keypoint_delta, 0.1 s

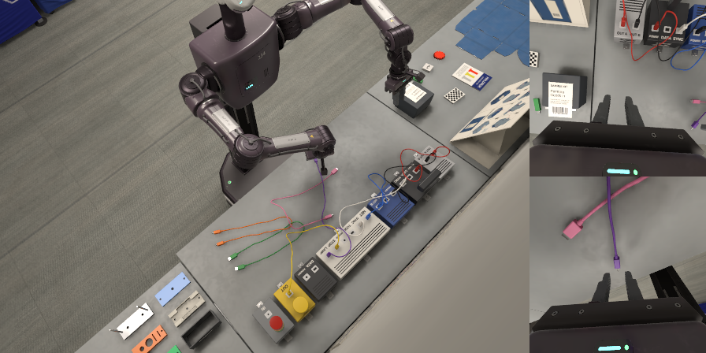R 80 1379 810, -8 91 40, -98 0 -20, 26. L 418 1225 957, 17 97 -19, -75 0 -67, 26. Base. Camera 1438, -9 88 46, 99 10 0

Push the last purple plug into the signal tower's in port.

R499508500 L500500500 B500500500
